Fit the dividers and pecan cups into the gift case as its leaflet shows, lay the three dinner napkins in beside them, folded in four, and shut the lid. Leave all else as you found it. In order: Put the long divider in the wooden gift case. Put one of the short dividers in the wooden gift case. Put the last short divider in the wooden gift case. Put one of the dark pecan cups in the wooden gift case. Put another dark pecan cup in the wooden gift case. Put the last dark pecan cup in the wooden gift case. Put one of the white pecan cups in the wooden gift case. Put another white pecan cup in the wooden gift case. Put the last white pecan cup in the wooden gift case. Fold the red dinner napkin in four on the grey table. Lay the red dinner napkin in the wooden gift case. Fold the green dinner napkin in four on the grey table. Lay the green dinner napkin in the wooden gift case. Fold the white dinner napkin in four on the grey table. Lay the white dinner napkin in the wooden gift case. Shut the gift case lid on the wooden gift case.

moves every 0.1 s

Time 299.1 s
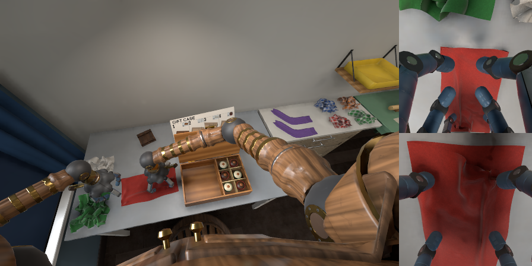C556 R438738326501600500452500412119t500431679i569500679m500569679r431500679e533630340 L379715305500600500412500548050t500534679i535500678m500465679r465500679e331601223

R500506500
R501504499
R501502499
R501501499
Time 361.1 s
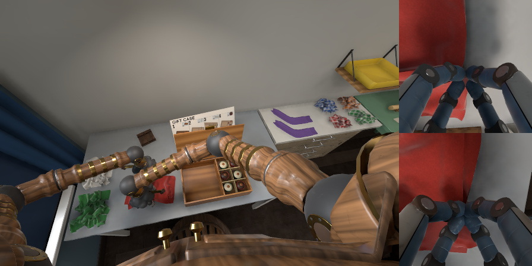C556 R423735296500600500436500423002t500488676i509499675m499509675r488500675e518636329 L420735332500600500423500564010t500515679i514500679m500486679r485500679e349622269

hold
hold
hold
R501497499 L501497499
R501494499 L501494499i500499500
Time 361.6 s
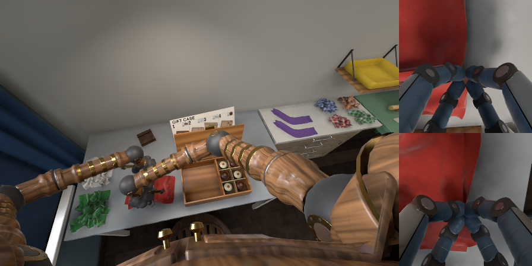C556 R423734296500600500436500423002t500488676i509499675m499509675r488500675e518636329 L420734332500600500423500564009t500515679i514500679m500486679r485500679e349621269

R502490499 L501490499m500501499
R502486499 L501487498
R502483499500499500500 L502483498500499500500
R502481498 L502481498
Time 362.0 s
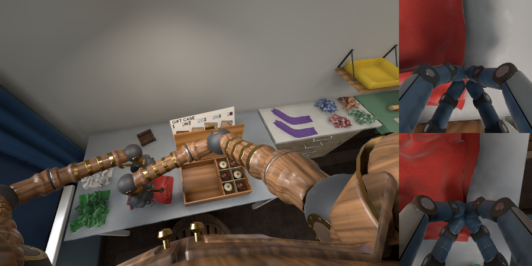C556 R424729296500600500436500423002t500488676i509499675m499509675r488500675e519634331 L420729332500600501423500564009t500515679i514500679m500486679r485500679e347619269

R503480498500499500500 L502480498
R504480498 L502480498i501499500m500500499
R505480498500499500500e501491508 L503481497500499500500
R505481497 L504481497
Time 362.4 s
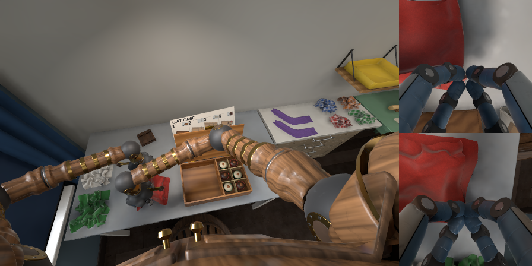C556 R425720295500600500437500422002t500488676i509499675m499509675r488500675e520632334 L421720331500600501422500563009t500515679i515500679m500486678r485500679e344615269

R506481497500498500500 L504481497500498500500m500499501
R507481497 L505481496i500501500
R507481497500498500500 L506481496499498500500
R508482496500498499500 L506481496499498500500
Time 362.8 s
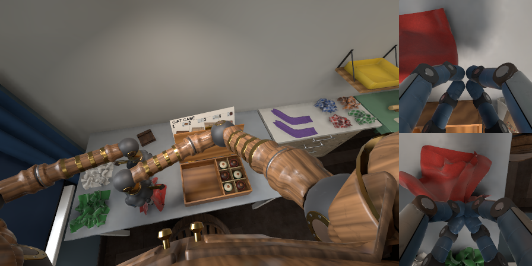C556 R427712294499600500439500421002t500488676i509499675m499509675r488500675e522629337 L422712330500600501421500561010t500515679i515500679m500485679r485500679e343613269

R508482496500498499500 L506481496500498500500
R508482496500498500500 L505481496500498500500
R507483496500498500500 L505483496500498500500
R507486497 L505486497
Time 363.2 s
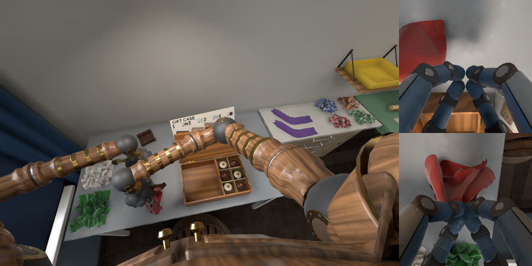C556 R430704293500600500442500419002t500488676i509499675m499509675r488500675e523627339 L424704328501600501419500558010t500515679i515500679m500485679r485500679e342611269

R505490498 L504490498
R503494499500499500500 L503494498
R502497499 L502497498
Re498496502 L501498499500499500500
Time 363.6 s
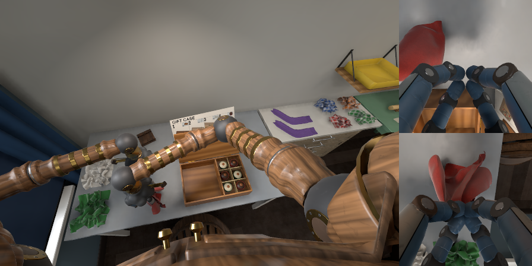C556 R431701293500600500443500418002t500488676i509499675m499509675r488500675e524626340 L425701328501600501419500558010t500515679i515500679m500485679r485500679e341610269

L501499499
hold
hold
hold
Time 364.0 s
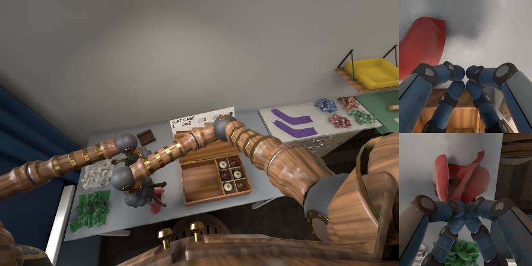C556 R432701293500600500443500418002t500488676i509499675m499509675r488500675e523625341 L425701328501600501418500557010t500515679i515500679m500485679r485500679e341610269

hold
hold
hold
hold
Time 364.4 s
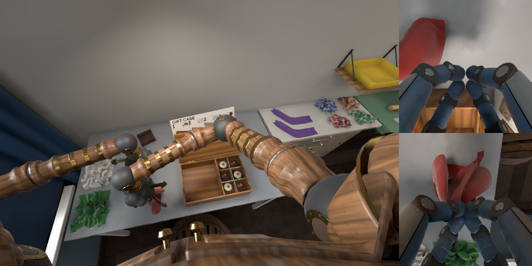C556 R431701293500600500443500418002t500488676i509499675m499509675r488500675e523625341 L425701328501600501418500557010t500515679i515500679m500485679r485500679e341610269

hold
hold
hold
hold
hold
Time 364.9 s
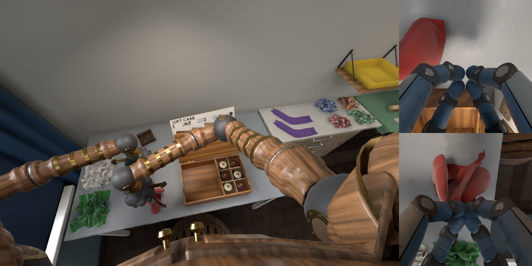C556 R431701293500600500443500418002t500488676i509499675m499509675r488500675e523625341 L425701328501600501418500557010t500515679i515500679m500485679r485500679e341610269

hold
hold
hold
R501501498 L501500499t500503500i503500500m500497500r497500500
R501503497 L499501499t500509500i509500500m500492500r491500500
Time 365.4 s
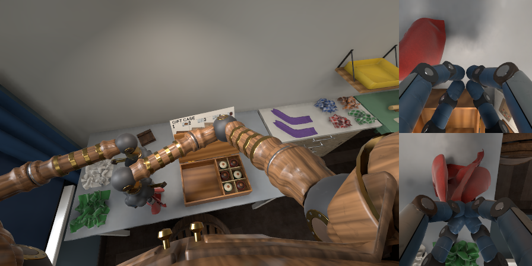C556 R431702292500600500443500418002t500488676i509499675m499509675r488500675e523625340 L425701328501600501418500557013t500517679i516500678m500484679r484500679e341610269

R501507495 L497503500t500514500i514500500m500486500r486500500
R501510493 L496504500t500516500i517500501m500483501r483500500
R502513492 L495505500t500516500i518500501m500482501r482500500
R502514492 L494506501m500488500
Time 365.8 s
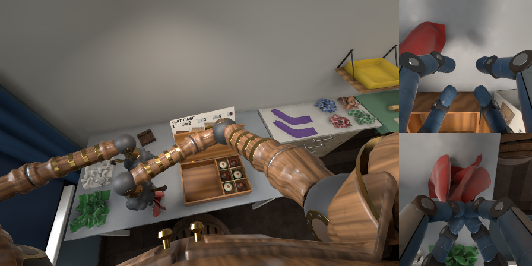C556 R432707290500600500443500418002t500488676i509499675m499509675r488500675e523628339 L422704328501600501418500557052t500537679i536500679m500464679r465500679e341610268

R501515492 L494506501
R501516492 L494506501
R501516491 L494506500
R501515492 L494507500
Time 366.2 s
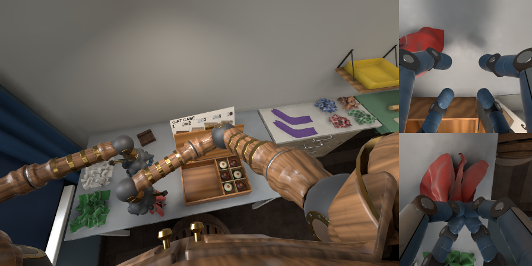C556 R431714286500600500443500418002t500488676i509499675m499509675r488500675e522631335 L419707329501600501418500557059t500539679i540500679m500461679r460500679e340610266

R502515492 L494507500
R502516492 L495507499
R501516493 L496507499
R501516494e497504495 L496507498
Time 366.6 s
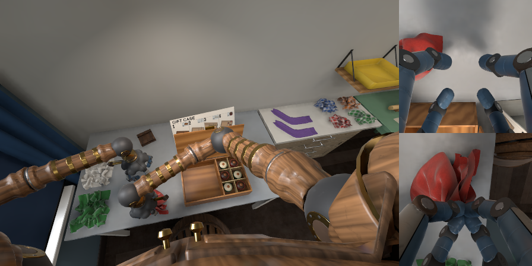C556 R431722283500600500443500418002t500488676i509499675m499509675r488500675e522635332 L417711329501600501418500557059t500539679i540500679m500461679r460500679e340610264

R501516494e497504495 L497507497
R501516494e498505494 L497508497
R501517493 L498508497
R501516494 L499508496
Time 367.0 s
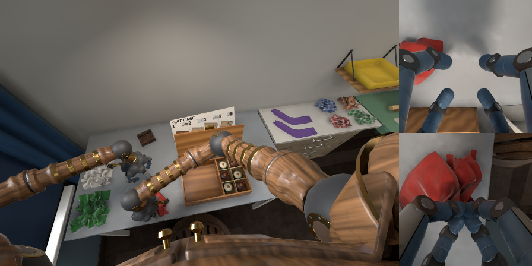C556 R431730281500600500443500418002t500488676i509499675m499509675r488500675e521637330 L415715328501600501418500557059t500539679i540500679m500461679r460500679e340612263

R502514494 L499507496
R501512495 L498506497
R501508497 L499504497
R501504498 L500502498
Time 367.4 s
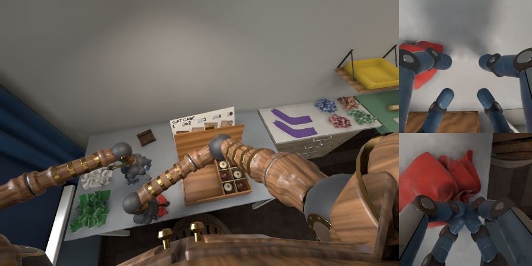C556 R431735279500600500443500418002t500488676i509499675m499509675r488500675e520639327 L414717327501600501418500557059t500539679i540500679m500461679r460500679e340613262

R501502499
hold
L502499499
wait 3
L500501497
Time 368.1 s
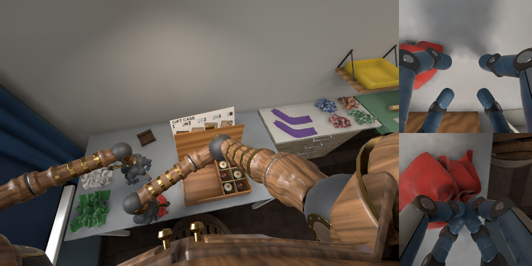C556 R431735279500600500443500418002t500488676i509499675m499509675r488500675e520639327 L414718327501600501418500557059t500539679i540500679m500461679r460500679e340613261

L499502496
L498504493
L496506490
L495509488
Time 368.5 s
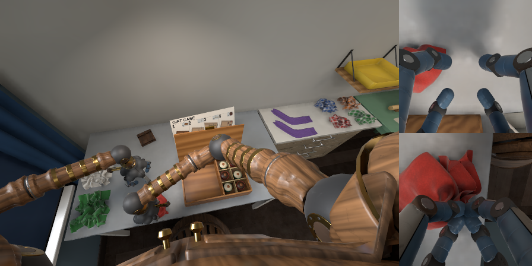C556 R431735279500600500443500418002t500488676i509499675m499509675r488500675e520639327 L413720324501600501418500557059t500539679i540500679m500461679r460500679e339613259

L494510487
L493510486
L493510486
L494509488
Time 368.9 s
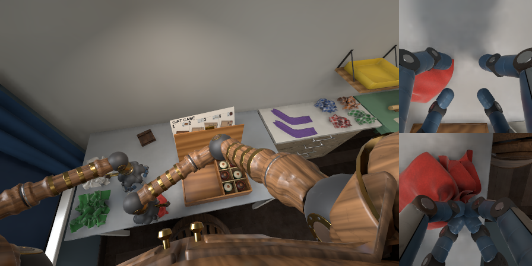C556 R431735279500600500443500418002t500488676i509499675m499509675r488500675e520639327 L409725319501600501418500557059t500539679i540500679m500461679r460500679e338613253

L496508489
L497505492
L499502495
L500500498
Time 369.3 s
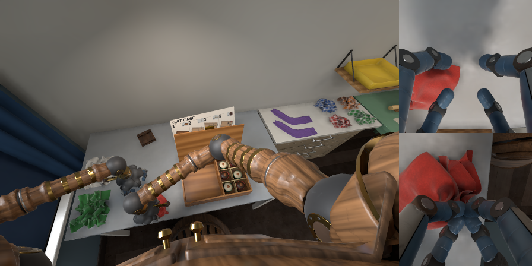C556 R431735279500600500443500418002t500488676i509499675m499509675r488500675e520639327 L407728315501600501418500557059t500539679i540500679m500461679r460500679e338614251

L501500499
hold
hold
R501497500501500500500 L500497500
